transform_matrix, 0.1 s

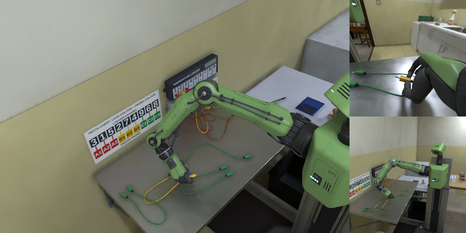R 382 -383 34, -45 23 -86, 37 93 6, 2, tips 18 35 106, 20 57 108, 7 45 62, -10 43 55. Base. Camera 798 263 1030, -38 -66 -65, -83 55 -8
matrix: -0.815 0.370 -0.447 0.382 0.293 0.927 0.233 -0.383 0.500 0.059 -0.864 0.034; gripper: 0.002; thumb: 0.018 0.035 0.106; index: 0.020 0.057 0.108; middle: 0.007 0.045 0.062; ring: -0.010 0.043 0.055
base: 0.000 0.000 0.000

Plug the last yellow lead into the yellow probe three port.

matrix: -0.770 0.393 -0.502 0.366 0.240 0.908 0.344 -0.366 0.591 0.145 -0.794 0.078; gripper: 0.000; thumb: 0.019 0.046 0.101; index: 0.020 0.046 0.102; middle: 0.007 0.046 0.061
